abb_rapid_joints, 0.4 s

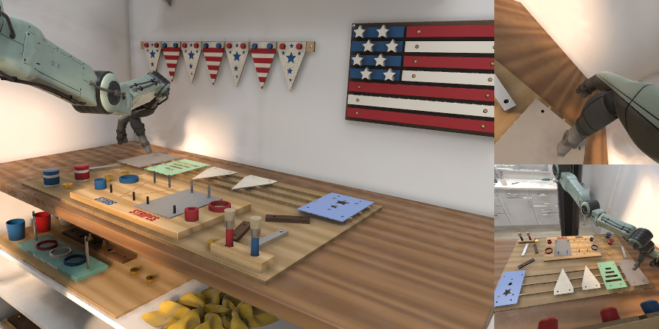R joints -50 62 34 37 -69 -75, 506 695 63, 13 19 -97, -43 90 12, 115, tips 19 -13 147, 31 125 149, 8 125 150, -14 48 79. Torso joints 523. Base. Camera 159 -825 380, 45 86 -24, 89 -45 2
MoveAbsJ [-49.6,61.9,33.6,37.4,-69.0,-74.6], vmax, fine, tool0;
g_MoveTo 115.2;
Set_thumb [19.4,-13.0,147.1];
Set_index [30.8,125.1,148.9];
Set_middle [8.4,125.4,150.1];
Set_ring [-13.6,48.3,79.3];
Set_torso [523.1];
Set_base [0.0,0.0,0.0];

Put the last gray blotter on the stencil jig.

MoveAbsJ [-49.3,62.0,30.8,38.8,-67.2,-77.2], vmax, fine, tool0;
Set_thumb [19.4,-13.8,147.5];
Set_middle [8.4,124.7,150.1];
Set_ring [-13.6,48.6,78.8];
Set_base [-0.2,0.0,0.0];
